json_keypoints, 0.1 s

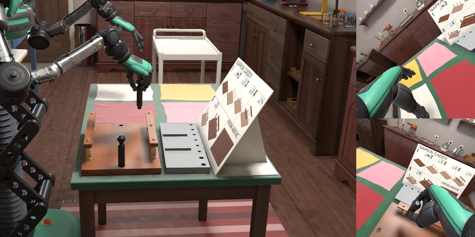R 457 -136 947, 0 29 -96, 100 0 0, 7, tips 16 30 124, 16 59 125, 7 45 63, -10 43 56, -22 42 51. L 417 262 992, 0 0 -100, -100 0 0, 96, tips 15 12 123, 21 -106 124, 4 -106 125, -13 -107 122, -28 -104 102. Base. Camera 385 -1682 1406, 12 93 -34, 99 -12 3
{"right": {"points": [456.5, -171.0, 1061.3, 443.1, -135.9, 946.5, 470.4, -136.0, 946.5], "thumb": [16.3, 29.8, 123.7], "index": [16.1, 59.2, 125.4], "middle": [6.5, 45.1, 63.1], "ring": [-9.9, 42.8, 55.8], "little": [-22.2, 41.9, 50.7]}, "left": {"points": [416.7, 262.5, 1111.7, 358.9, 262.5, 991.6, 474.9, 262.3, 991.8], "thumb": [15.0, 12.0, 123.1], "index": [21.1, -105.7, 124.2], "middle": [4.0, -106.2, 125.3], "ring": [-12.5, -106.9, 121.5], "little": [-28.1, -104.4, 102.2]}, "base": [0.0, 0.0, 0.000]}

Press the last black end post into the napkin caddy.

{"right": {"points": [430.9, -140.9, 1055.4, 420.7, -105.7, 940.7, 440.7, -105.7, 940.7], "thumb": [17.3, 42.3, 120.0], "index": [17.6, 47.7, 121.6], "middle": [6.5, 44.6, 63.3], "ring": [-10.0, 42.6, 56.0], "little": [-21.7, 41.5, 51.0]}, "left": {"points": [416.7, 262.3, 1111.7, 358.9, 262.4, 991.6, 474.9, 262.1, 991.8]}, "base": [0.0, -0.1, 0.000]}
